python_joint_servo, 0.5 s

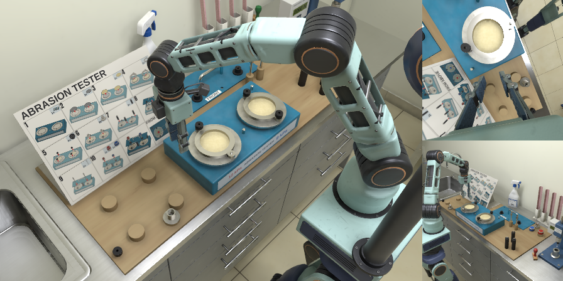R joints -46 28 -23 94 9 62 123, 470 236 168, -1 -5 -100, -98 20 0, 40. Torso joints 426. Base. Camera -91 670 1002, 46 -46 -76, -70 -72 1
arm.servo_j([-0.805, 0.488, -0.393, 1.648, 0.164, 1.078, 2.148])
arm.gripper.move(0.040)
torso.move(0.426)
base.move(0.000, 0.000, 0.000)

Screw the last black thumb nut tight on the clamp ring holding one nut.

arm.servo_j([-0.799, 0.526, -0.167, 1.614, 0.013, 1.011, 1.450])
